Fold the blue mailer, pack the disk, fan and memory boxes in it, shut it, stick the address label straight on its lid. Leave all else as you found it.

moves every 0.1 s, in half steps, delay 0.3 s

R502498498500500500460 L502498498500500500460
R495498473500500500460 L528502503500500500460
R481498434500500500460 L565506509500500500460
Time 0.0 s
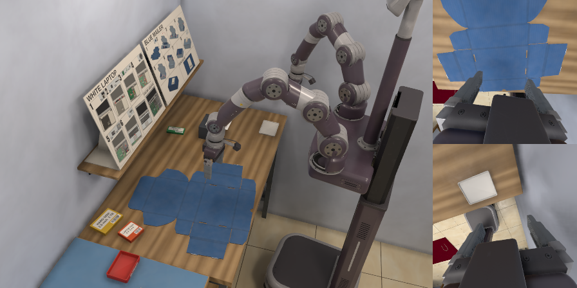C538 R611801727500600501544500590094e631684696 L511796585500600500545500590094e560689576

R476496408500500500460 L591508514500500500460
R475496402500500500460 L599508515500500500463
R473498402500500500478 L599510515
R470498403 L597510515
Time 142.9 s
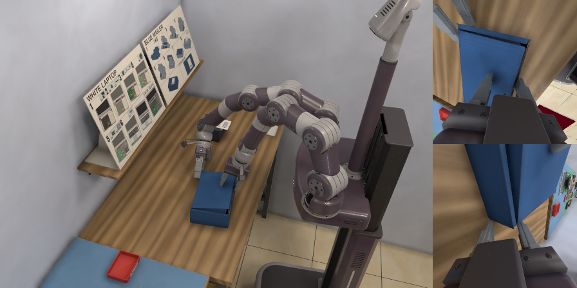C538 R496830608488571431488430430051e548740632 L528817585473596505595527484056e565701556

L504512499496500475500
L504512499497500481500
L502506498500500490500
L502502498
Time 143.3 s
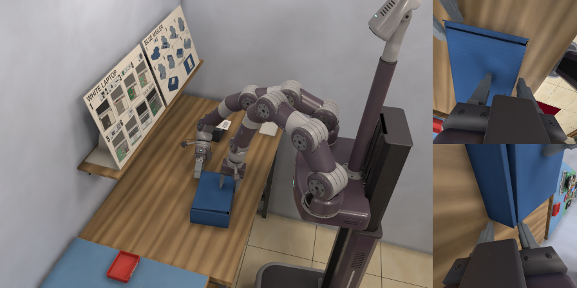C538 R495830608488571431488429430051e548740632 L528819585491600501598509483056e557701560

hold
hold
R495490519500500500480 L501476496
R491478541 L495454491
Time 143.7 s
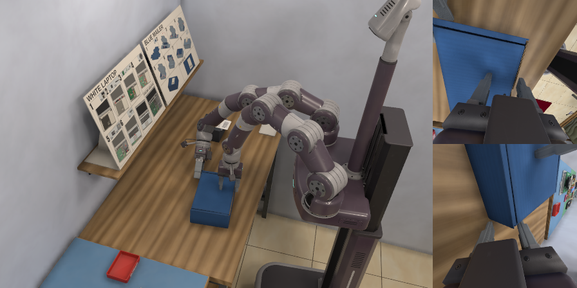C538 R495830608488571431488430430051e548740632 L529821585500600500599500483056e554703560

R500462557 L480452474500500502500
R511448563 L463464455501500504500
R522442559498508502500 L452472439501500506500
R528444548498518502500 L445476431501500508500
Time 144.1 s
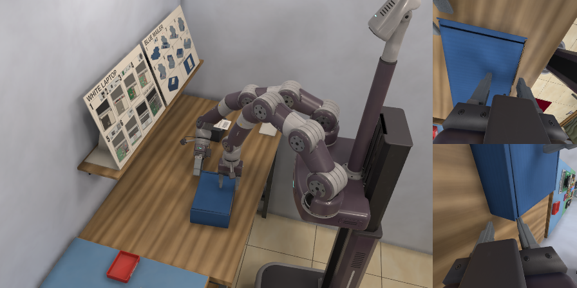C538 R494828613488571430488429430051e548740635 L528816584500600500599500483056e555699558

R538444535496530501500 L441476429501500508500
R546444524493542503500 L443476429501500508500
R550448515491550505500 L443476431501500508500
R553450509491554505500 L443478431501500508500
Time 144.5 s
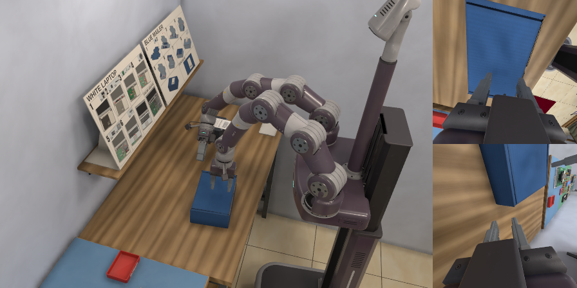C538 R498817626482570431484428432031e553729642 L518810572496600501598504483056e552694549

R555452510491556505500 L441478429501500508500
R553456509491552503500 L445478433501500508500
R534472504496532501500 L467486460499500506500
L488496486
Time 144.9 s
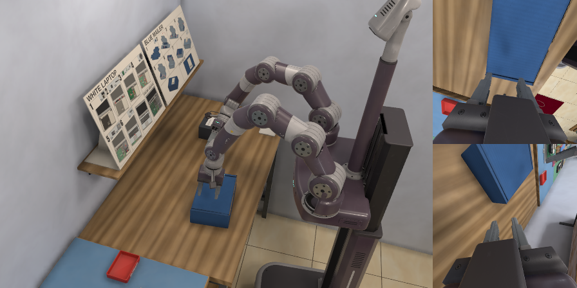C538 R508805630455565438464424446031e567711644 L505805558491600502598510483056e548691538

hold
hold
L502498498500500502500
hold
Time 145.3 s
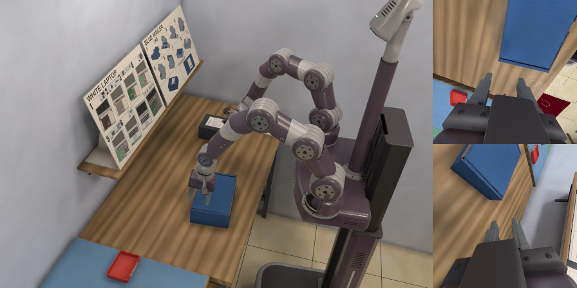C538 R516799632439562450453421460031e576702642 L497802548487599503598513483056e546691532

R505496497
hold
hold
hold
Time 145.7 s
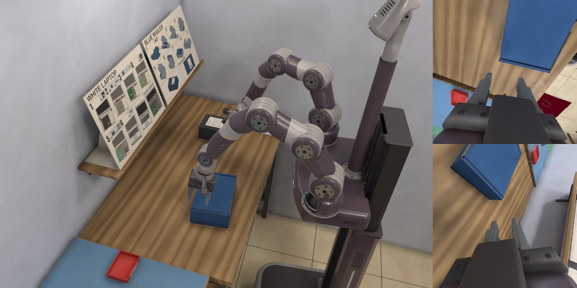C538 R515800632440562449453421460031e575702642 L497802548486599502598514483056e546691532

B496499500
B483498501
B468496503
L513492498 B458495504
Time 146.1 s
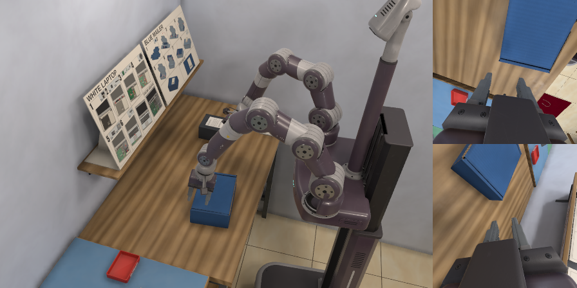C538 R516799632440562449453421460031e575702642 L497802548486599502598514483056e546691532

B456494503
B463495502
B478497502
hold
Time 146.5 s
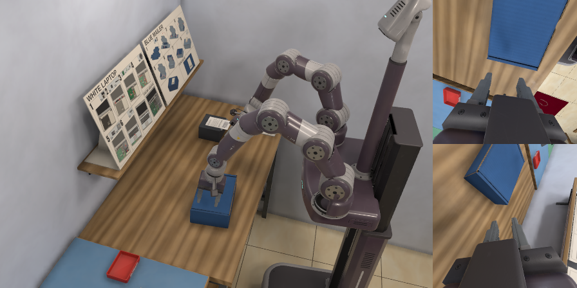C538 R527799630440562449453421459031e588702641 L509802547486599502598514484056e559690531

hold
hold
hold
hold
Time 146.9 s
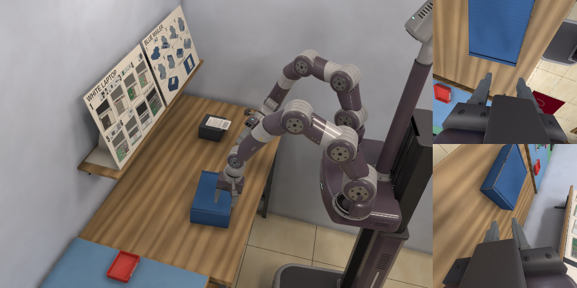C538 R539799629440561449454421459031e597702640 L521801546486599502598515484056e569691530

hold
hold
hold
hold
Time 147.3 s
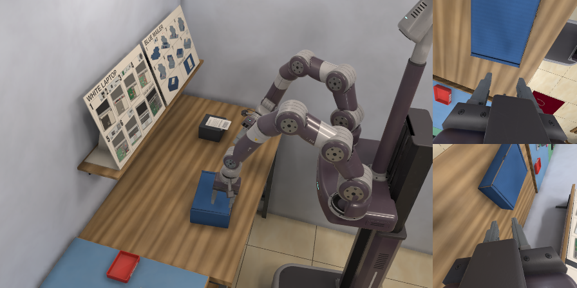C538 R537799629440562449454421459031e597702640 L519802546486599502598514484056e569691530

hold
R502500549499522504500 L493498495
R497504599499546506500 L483498493500502500500
R496504617499554508500 L487498496
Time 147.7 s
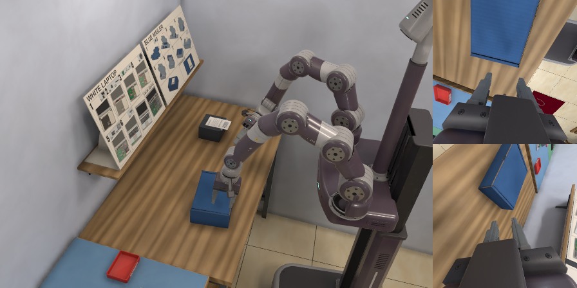C538 R537800629441562449454421459031e597702640 L519802546486599502598514484056e569691530

R496504617499554508500
R495504619499554508500
R497504621501556508500
R501506620501556508500
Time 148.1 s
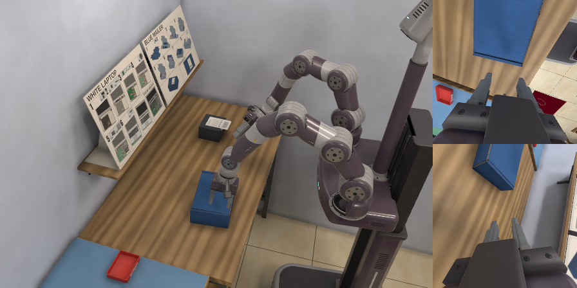C538 R536800646427559466448419473031e601704645 L517802545487599502598514484056e568692530

R502504618499554508500
R501504612499552506500
R503502600501546506500
R505500566501532504500
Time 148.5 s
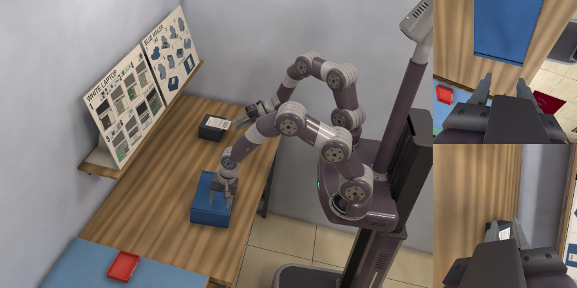C538 R536802673416554497446416496031e605709650 L517802545486599502598514484056e568692530

R502498533502518502500
hold
R502496500500504500500
hold
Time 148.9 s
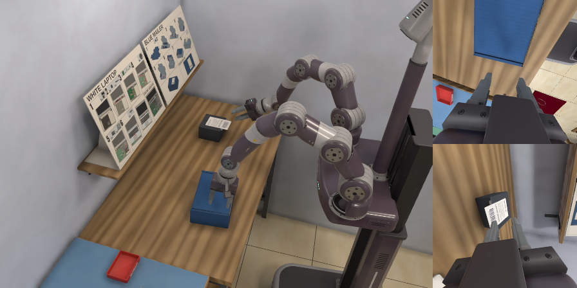C538 R536803693417550523452414514031e605714653 L517802545486599502598514483056e568692530

hold
R500498498
hold
R500498500
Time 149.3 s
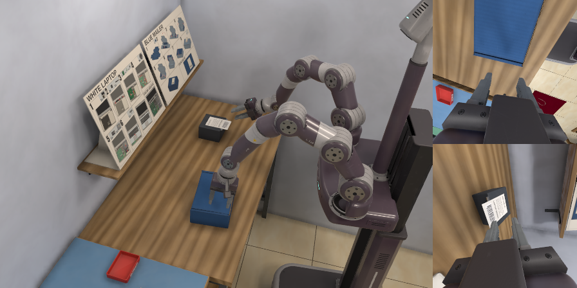C538 R536803695418550527453413516031e605714653 L517802545486599502598514483056e568692530

R500498500
R500498498
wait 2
R502518498506500513500 L502498498502500500460
R502540498510500526500 L502498498502500500460
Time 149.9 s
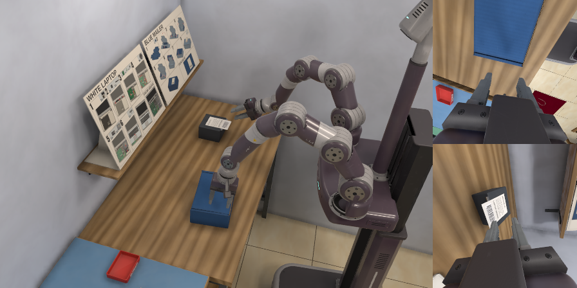C538 R536803695418550527453413516031e605714653 L517802545486599502598514483056e568692530

R504550499511500532500 L500498498500500500461
R507548497511500532500
R509548495511500532500 L502500498
R507544495511500532500
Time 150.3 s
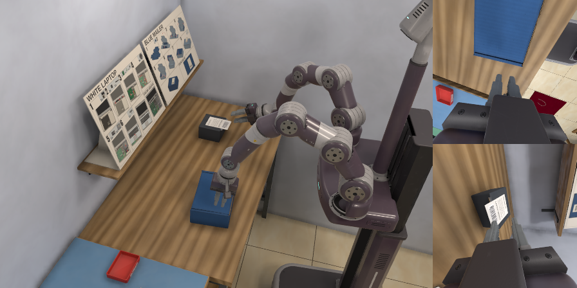C538 R535809695412538528464408512031e604722655 L517802545486599503598514484002e568692529

R498526500507500519500
R487510504
R481502503500502502500
R479500504
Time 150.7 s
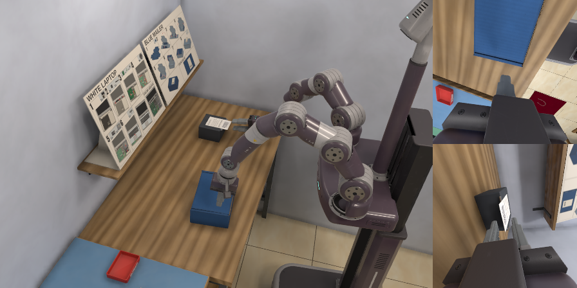C538 R536820695406516530485401505031e605744658 L517802545486599503598514484000e568692529

R479500504
R481500505
R489500502
R498498500
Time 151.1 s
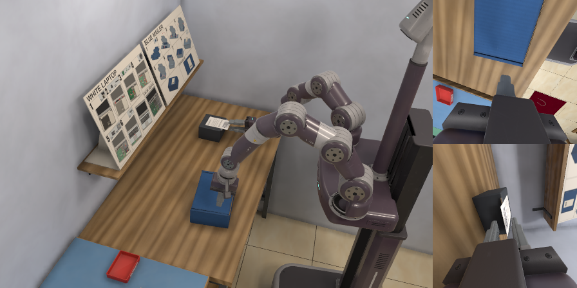C538 R532820697406514530487401505031e603749657 L517802545486599503598514484000e568692529

hold
hold
hold
hold
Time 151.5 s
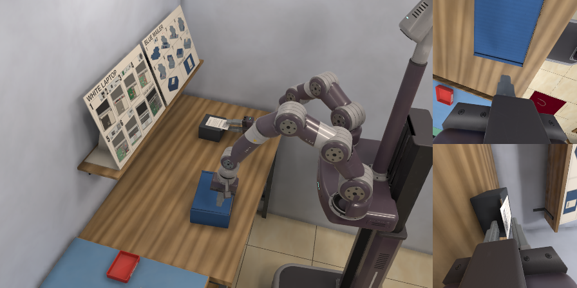C538 R529821698406514530487401505031e602750657 L517802545486599503598514484000e568692529

R502498498500500500470
hold
hold
R501504496
R503500496
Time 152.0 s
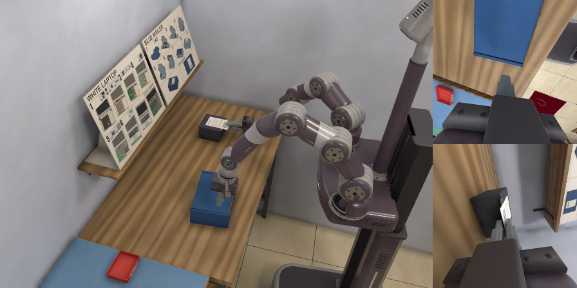C538 R529820698406514530487401505002e602750657 L517802545486599503598514484000e568692529

R507488495 L500498500
R511470494
R514454492499500496500
R512442492
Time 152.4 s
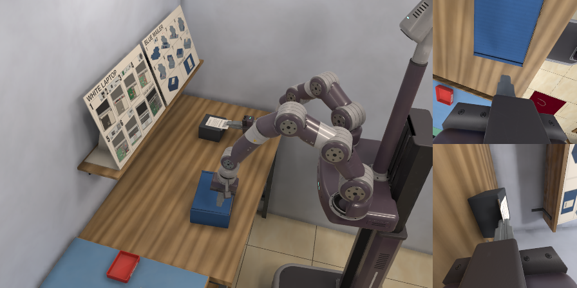C538 R529819698406513530487401504000e602749657 L517802545486599502598514484000e567692530

R508440489499498496500
R503450474
R498466453500498498500
R496482430
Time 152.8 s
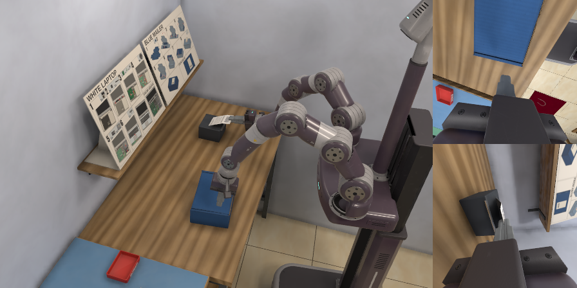C538 R532810696406516530485401505000e603739657 L517802545486599503598514484000e568692529

R495492414500496500500
R492496405
R491496401500496500500
R491498401500494500500
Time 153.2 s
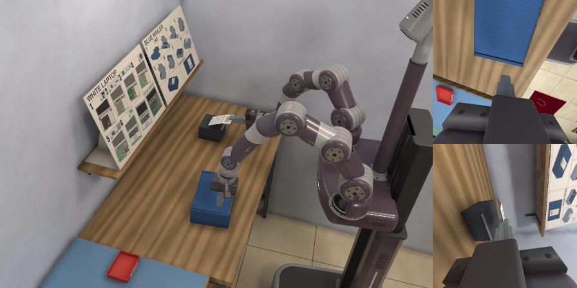C538 R531804685406518529483402505000e602729651 L517802545486599502598514484000e568692529

R493498403
R493498401500496500500
R493498401500496500500
R493498403500496500500
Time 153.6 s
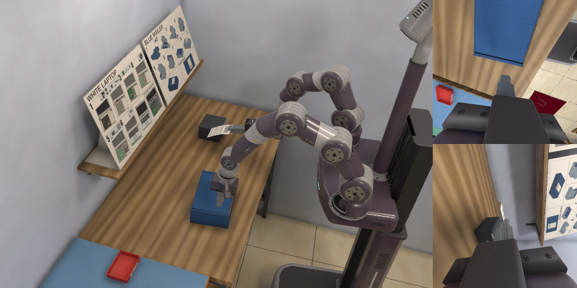C538 R529804663405519527482402505000e597726640 L517802545486599502598514484000e568692530

R491498403500496500500
R493500403500496500500
R493500403500496500500
R492498405500494500500
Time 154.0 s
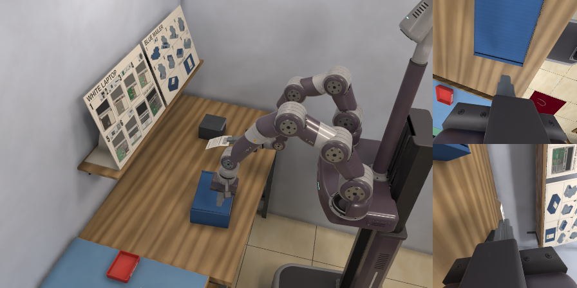C538 R527804642405519525481402505000e592725626 L517802545486599503598514484000e568692530

R493498403
R493498403500496500500
R493498403500496500500
R492498405500496500500
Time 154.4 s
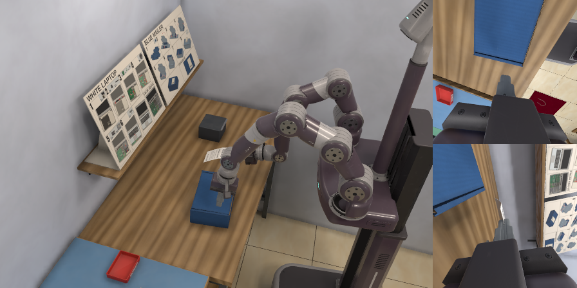C538 R525804621404520522481402504000e588724610 L517802545486599503598514484000e568692530

R493498403500496498500
R493498403500496498500
R493500403498496500500
R494502420498496500500
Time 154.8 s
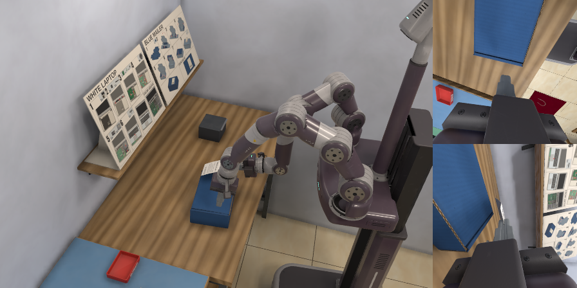C538 R523804599404520520481402504000e589725592 L517802545486599503598514484000e568692530

R496508453
R500512478
R500512486500498500500
R500508490
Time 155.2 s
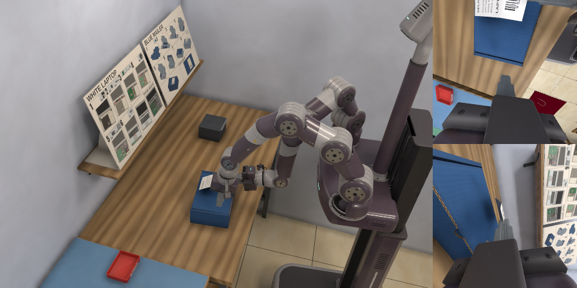C538 R521805581404521517480402504000e591726578 L517802545486599503598514484000e568692530

hold
hold
hold
hold
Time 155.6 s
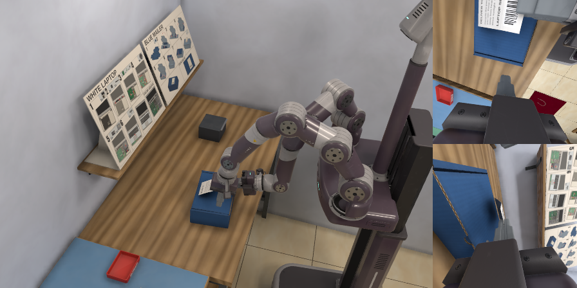C538 R521807578404521517480402504000e591728575 L516802545486599503598514484000e568692530

hold
R504498503
R503498505
R504498503
hold
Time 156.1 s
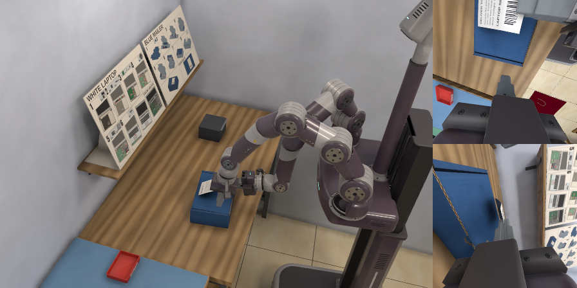C538 R521807578404521517480402504000e591728576 L517802545486599503598514484000e568692530

hold
R504506501 L490504533
R506514499 L478510565500502500500
R506516501 L474512577
R506516501 L474512577
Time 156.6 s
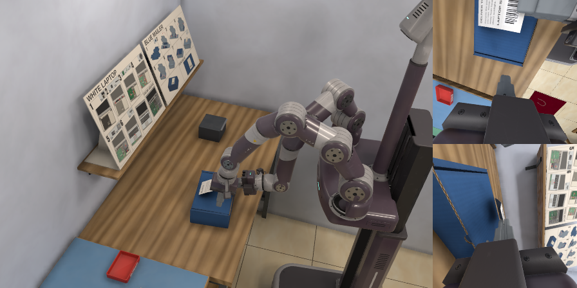C538 R521807578404521517480402504000e591728576 L517802545486599503598514484000e568692530

R508516499 L474512577
R509516497500502500500 L475512575
R507516497 L475512573
R507516497 L478512569
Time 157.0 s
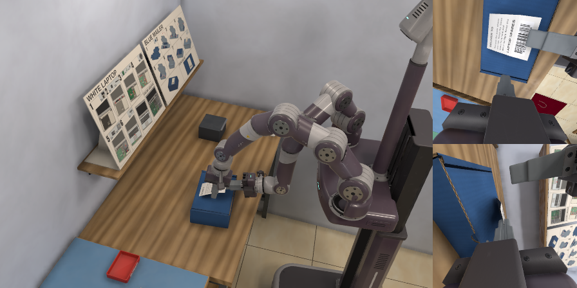C538 R522811578404521517480402504000e591732575 L511805560487599502598513483000e564699538

R504508499 L482518554502502502500
L488524536
L495532519
L499536508
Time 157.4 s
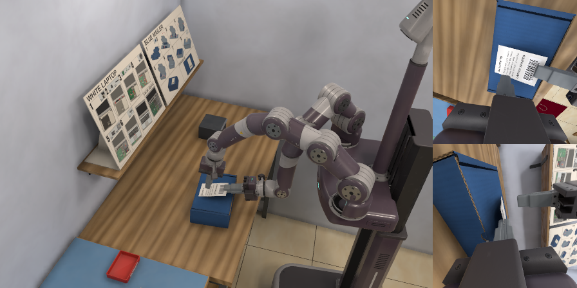C538 R523815577404521518480402504000e591735574 L506808576487599502598513483000e562709547

L502534502500500500500
L502528500
L502522498
L500514498
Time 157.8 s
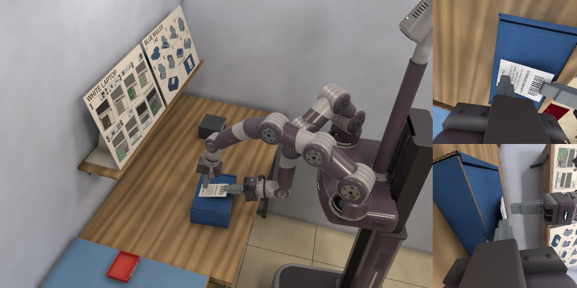C538 R523815577404521518480402504000e591736574 L504815581486599503597514482000e560717550

L502506500
hold
hold
hold
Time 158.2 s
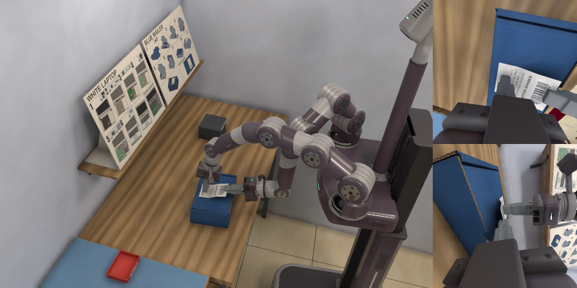C538 R523815577404521518479402504000e591736574 L504820581487599503597513482000e559721551

hold
hold
R502498498
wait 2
R502498498500500500510
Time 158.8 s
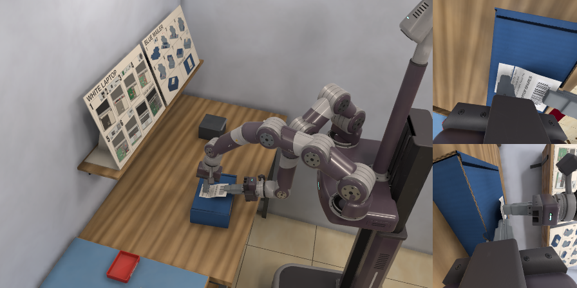C538 R523815577404521518479402504000e591736574 L504820581487599503597513482000e559721551

hold
hold
hold
R509498497
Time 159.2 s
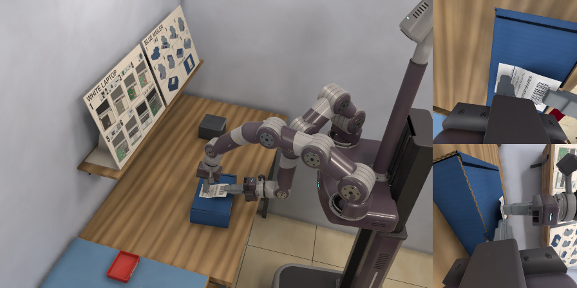C538 R523815577404521518479402504010e591736573 L504820581487599503597514482000e559721551

R525500496
R537500496
R540500501
R533496520
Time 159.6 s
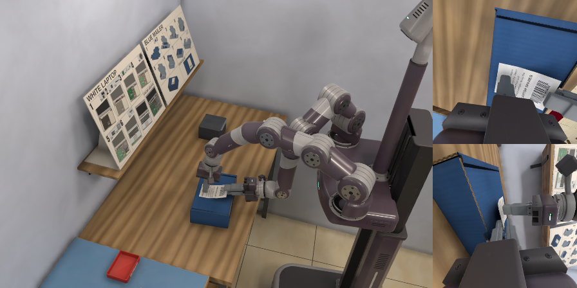C538 R524815577404521518479402504010e591736573 L504820581487599503597514482000e559721551

R524492549
R516488572e495490554 L502492498
R515486586e490488567 L506476499e500492500
R517484590 L516470499
